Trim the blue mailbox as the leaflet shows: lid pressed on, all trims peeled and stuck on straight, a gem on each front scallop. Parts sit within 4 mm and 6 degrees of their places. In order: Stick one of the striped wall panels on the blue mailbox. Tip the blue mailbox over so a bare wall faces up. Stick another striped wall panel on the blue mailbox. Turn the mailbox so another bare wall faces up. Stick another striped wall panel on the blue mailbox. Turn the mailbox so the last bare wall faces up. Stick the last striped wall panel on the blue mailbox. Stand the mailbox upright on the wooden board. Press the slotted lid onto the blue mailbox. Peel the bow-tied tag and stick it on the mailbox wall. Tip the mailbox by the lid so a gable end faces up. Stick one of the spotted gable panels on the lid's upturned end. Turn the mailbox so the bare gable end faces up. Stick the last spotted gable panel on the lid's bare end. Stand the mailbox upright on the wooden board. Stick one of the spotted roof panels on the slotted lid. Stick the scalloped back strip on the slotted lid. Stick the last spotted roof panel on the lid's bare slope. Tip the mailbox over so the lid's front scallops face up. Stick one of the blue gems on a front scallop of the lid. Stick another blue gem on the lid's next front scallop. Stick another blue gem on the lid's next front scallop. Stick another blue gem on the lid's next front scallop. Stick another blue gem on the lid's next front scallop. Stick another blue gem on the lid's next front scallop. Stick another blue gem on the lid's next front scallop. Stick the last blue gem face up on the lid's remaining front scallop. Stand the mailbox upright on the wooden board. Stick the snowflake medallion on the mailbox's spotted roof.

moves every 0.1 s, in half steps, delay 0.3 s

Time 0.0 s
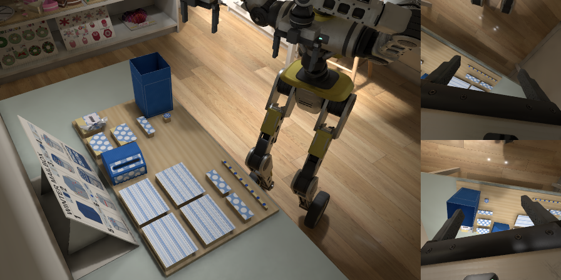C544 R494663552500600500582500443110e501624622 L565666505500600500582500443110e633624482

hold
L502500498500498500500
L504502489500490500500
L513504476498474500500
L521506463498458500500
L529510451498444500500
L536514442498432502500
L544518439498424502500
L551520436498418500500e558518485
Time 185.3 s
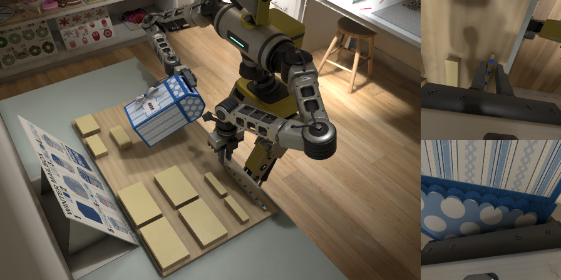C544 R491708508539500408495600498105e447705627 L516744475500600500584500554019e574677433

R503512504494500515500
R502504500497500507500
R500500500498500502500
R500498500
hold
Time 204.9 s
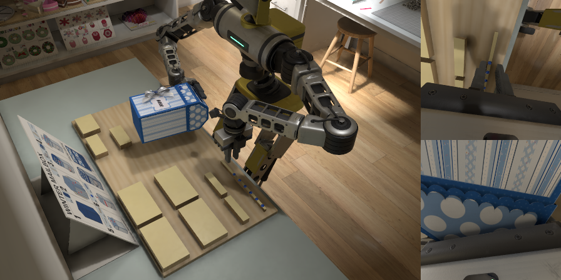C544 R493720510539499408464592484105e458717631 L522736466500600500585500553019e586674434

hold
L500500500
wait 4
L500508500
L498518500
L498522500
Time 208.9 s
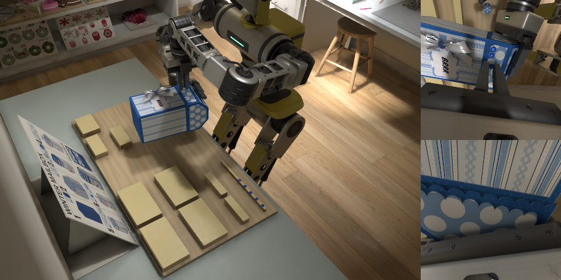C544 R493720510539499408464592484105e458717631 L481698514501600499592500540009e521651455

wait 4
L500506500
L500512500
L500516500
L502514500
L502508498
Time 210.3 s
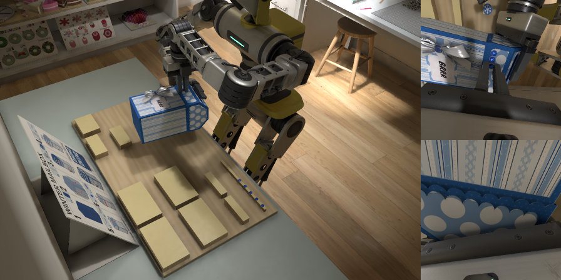C544 R493720510539500408465592484105e458717631 L481701514500600499592500540010e520653454

L500494500
L502488502
L509492505
L517502508
L517508506
L511510504
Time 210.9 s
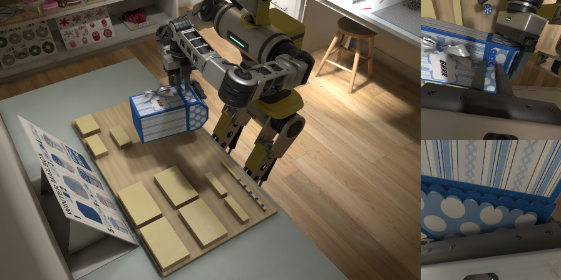C544 R493720510539499408464592484105e458717631 L481700514500600499592500540019e520653455

hold
hold
hold
hold
L504496499
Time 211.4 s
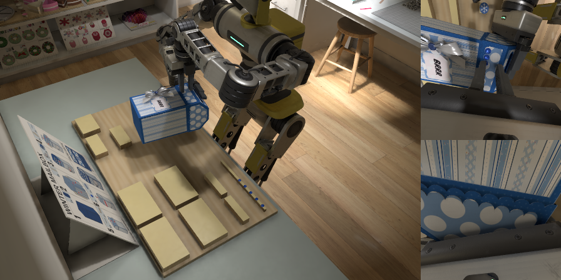C544 R494720510539499408464592484105e458717631 L484701515499600499592501540020e521653454

L509488495
L519476477
L532472457500496500500
L549486436500494500500
L561506418500494500500
L568532409500494498500
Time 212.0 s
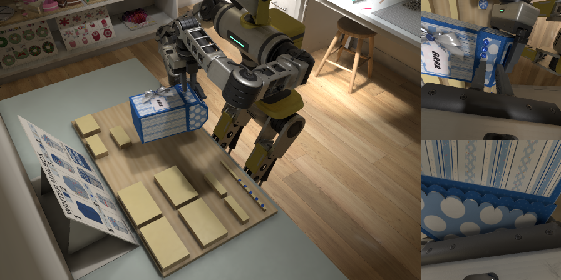C544 R493720510539499408464592484105e458717631 L487697512500600499592500540019e523652452

L569554409500494498500
L568568413500494500500
L564576416500492500500e627546467
L563580418500492500500
L561584420500494500500
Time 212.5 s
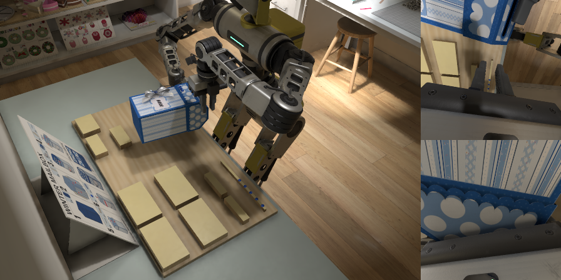C544 R493720510539499408464592484105e458717631 L502703492500600499589500545019e547659437

L559588423500494498500
L556588427500494498500
L551584434500494500500
L542578445498494500500
L531560461498496500500
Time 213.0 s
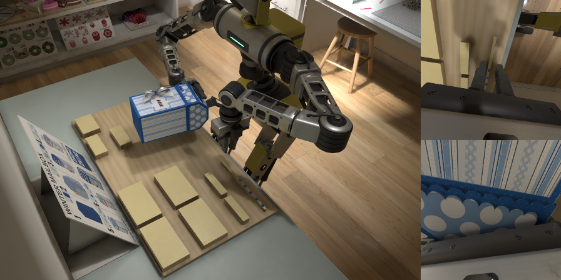C544 R493720510539499408464592484105e458717631 L518725470500600500586500551019e581671433

L519538475
L508518489500498500500
hold
L500500500
hold
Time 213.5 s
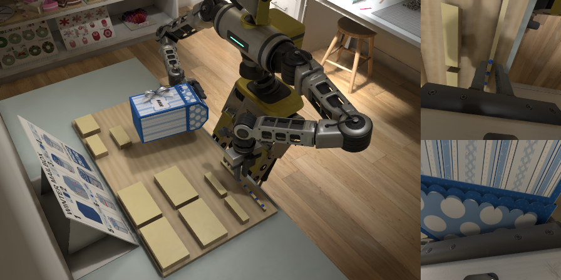C544 R493720510539499408464592484105e458717631 L529743457500600500584500554019e597675438

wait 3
L498508500
L498518500
L498522500
L500520500
L500512500
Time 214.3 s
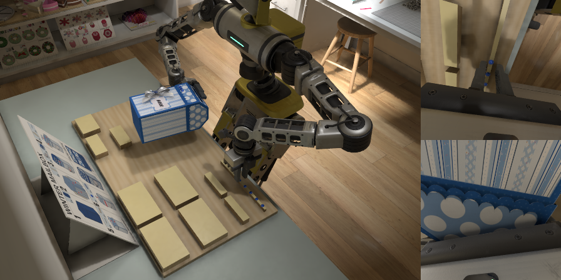C544 R493720510539499408464592484105e458717631 L529744456500600500584500555019e597675438

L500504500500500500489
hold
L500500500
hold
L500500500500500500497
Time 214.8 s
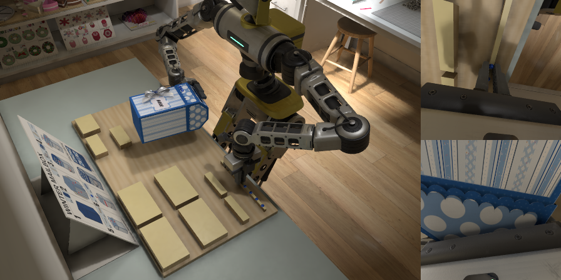C544 R493720510539499408464592484105e458717631 L528748457500600500584500555009e596676437

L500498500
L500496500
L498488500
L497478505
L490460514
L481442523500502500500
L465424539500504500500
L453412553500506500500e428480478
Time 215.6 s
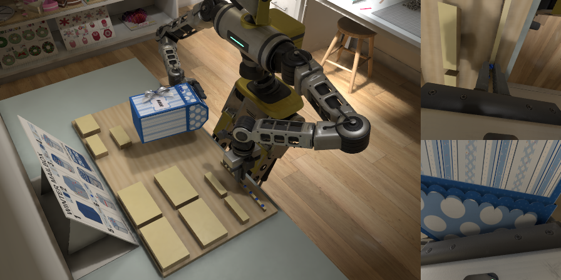C544 R493720510539499408464592484105e458717631 L528745457500600500584500555009e596676437

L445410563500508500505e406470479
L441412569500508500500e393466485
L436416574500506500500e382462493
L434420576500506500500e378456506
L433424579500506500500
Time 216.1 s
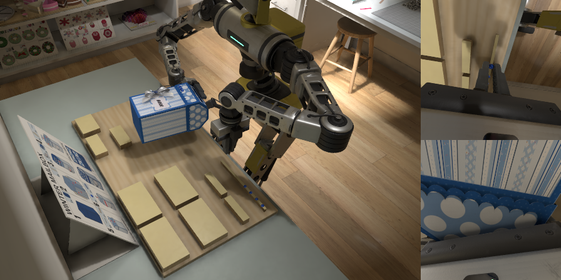C544 R493720510539499408464592484105e458717631 L517723470500600500586500550009e581671434

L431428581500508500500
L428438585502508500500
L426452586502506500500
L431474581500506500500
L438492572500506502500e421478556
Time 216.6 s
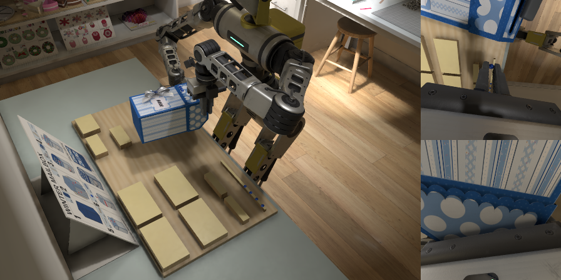C544 R493720510539499408464592484105e458717631 L499702492500600499590500544009e548659437

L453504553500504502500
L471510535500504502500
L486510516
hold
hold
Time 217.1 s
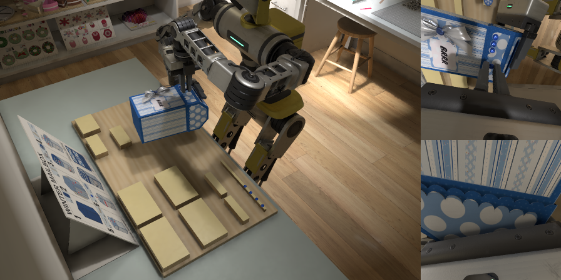C544 R493720510539499408464592484105e458717631 L484697509501600499591500541009e524652451

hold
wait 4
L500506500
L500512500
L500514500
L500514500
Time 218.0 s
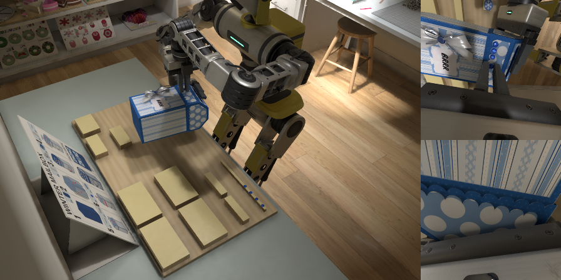C544 R493720510539499408464592484105e458717631 L482698511500600499592500539009e522653453

hold
L498502500500500500510
hold
hold
hold
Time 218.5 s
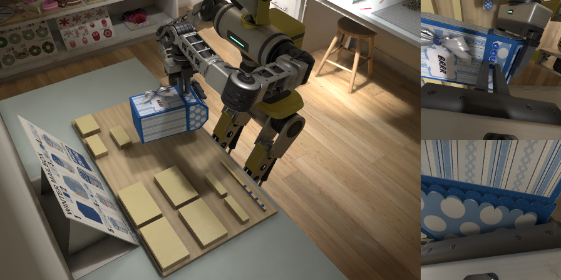C544 R493720510539499408464592484105e458717631 L482701511500600499592500540009e522654452

hold
L500494500
L502488500
L511492504
L517502508
L515508506
L511510504
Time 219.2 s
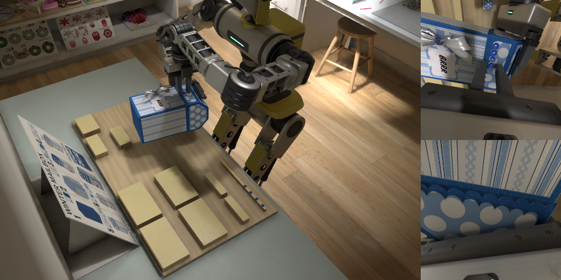C544 R493720510539499408464592484105e458717631 L482700511500600499592500539019e522654453

hold
hold
hold
hold
hold
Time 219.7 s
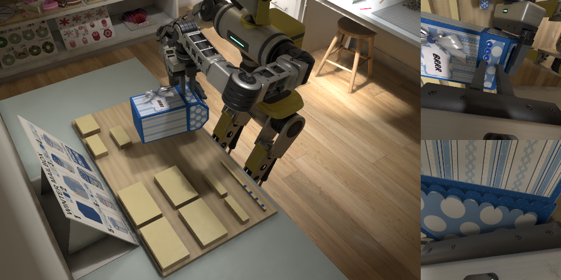C544 R494720510539500408464592484105e458717631 L485701513499600499592501540020e523654452

L504496499
L507488495
L515476480500498500500
L527470464500496500500
L544478443500496500500
L556494427500496498500
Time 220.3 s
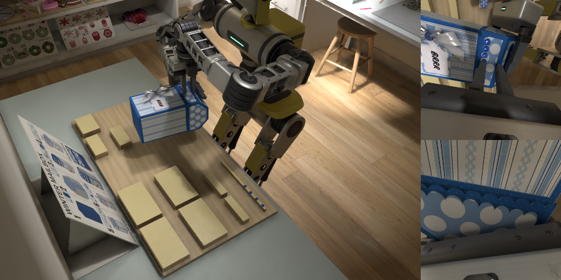C544 R493720510539499408464592484105e458717631 L486699512500600499592500540019e523653452

L563518418502494498500
L564538416500494500500
L564554416500494500500
L563562418500494498500e617542469
L561566422500494498500e618540481
